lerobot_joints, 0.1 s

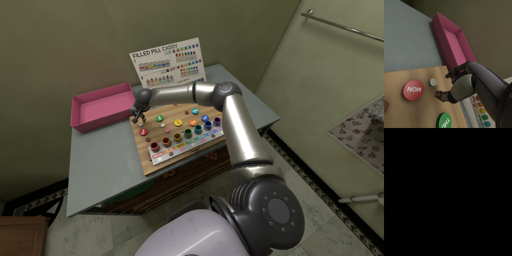R joints 98 25 70 81 81 41 -147, 602 23 84, 1 1 -100, 85 53 1, 25, tips 13 14 104, 13 65 105, 5 37 62, -8 34 56. Torso joints 769. Base. Head -26 55. Camera 116 -33 591, 51 -25 -82, -44 -90 0
{"j1.pos": 98.3, "j2.pos": 25.0, "j3.pos": 70.0, "j4.pos": 81.4, "j5.pos": 80.6, "j6.pos": 40.9, "j7.pos": -147.4, "grip.pos": 31, "thumb_x.pos": 12.6, "thumb_y.pos": 13.5, "thumb_z.pos": 104.1, "index_x.pos": 12.8, "index_y.pos": 64.8, "index_z.pos": 105.0, "middle_x.pos": 5.1, "middle_y.pos": 36.7, "middle_z.pos": 62.3, "ring_x.pos": -8.3, "ring_y.pos": 33.8, "ring_z.pos": 55.5, "t1.pos": 768.7, "forward.pos": 0.0, "left.pos": 0.0, "turn_left.pos": 0.0, "pan.pos": -26.1, "tilt.pos": 55.0}

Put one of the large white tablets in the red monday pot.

{"j1.pos": 94.9, "j2.pos": 21.6, "j3.pos": 69.6, "j4.pos": 76.3, "j5.pos": 81.3, "j6.pos": 37.4, "j7.pos": -151.4, "grip.pos": 31, "thumb_x.pos": 12.7, "thumb_y.pos": 13.3, "thumb_z.pos": 104.1, "index_x.pos": 13.1, "index_y.pos": 64.9, "index_z.pos": 104.9, "middle_x.pos": 5.1, "middle_y.pos": 36.7, "middle_z.pos": 63.0, "ring_x.pos": -8.3, "ring_y.pos": 34.0, "ring_z.pos": 56.1, "t1.pos": 767.1, "forward.pos": -0.1, "left.pos": -0.1, "turn_left.pos": 0.0, "pan.pos": -26.1, "tilt.pos": 55.0}
